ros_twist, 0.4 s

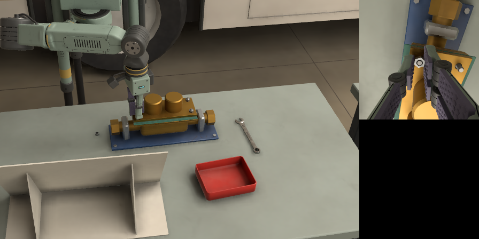R 596 170 124, 0 0 -100, -94 -35 0, 12. Base. Camera 1814 241 1130, -76 3 -65, 2 100 3

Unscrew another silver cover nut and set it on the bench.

twist: {linear: {x: 0.000, y: 0.001, z: 0.000}, angular: {x: 0.00, y: 0.00, z: 0.96}}
gripper: {position: 0.007}
cmd_vel: {linear: {x: 0.000, y: 0.000}, angular: {z: 0.000}}
